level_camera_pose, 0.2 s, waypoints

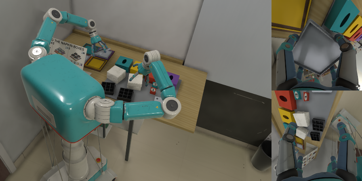R 112 895 1043, -19 91 36, -80 6 -59, 126, tips 0 -73 123, 73 0 123, 0 72 123, -73 0 123. L -178 1029 1443, 40 85 -34, 69 -3 72, 119, tips 0 66 124, 66 0 123, 0 -67 124, -64 0 123. Base. Camera 2023, 7 70 71, 100 -9 0
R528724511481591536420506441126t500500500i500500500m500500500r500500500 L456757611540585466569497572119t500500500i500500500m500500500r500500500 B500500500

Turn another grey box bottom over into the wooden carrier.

R535724502490598517420503440126m500499500 L451763616527594479562500579104t500495501i487503502m500510502r511503502
